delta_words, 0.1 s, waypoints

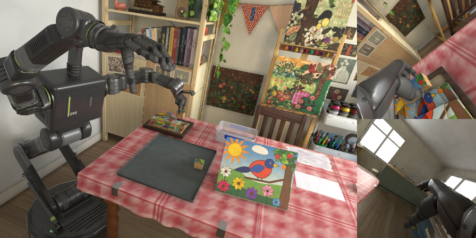R -46 151 546, 56 77 -31, 70 -63 -32, 96, tips 15 -12 123, 21 106 124, 4 106 125, -13 107 122, -28 104 102. L 92 608 1477, 0 100 0, -39 1 -92, 21, tips 15 -22 125, 15 -71 125, 7 -45 63, -10 -43 56, -22 -42 51. Base. Camera 702, 5 41 91, 99 -12 0

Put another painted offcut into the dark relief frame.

R right 0t500500500i500500500m500500500r500500500l500500500 L left 1 down 1 near 2 tipaway 0 close 14t501484497i503515497m500500500r500500500l500500500 B500500500
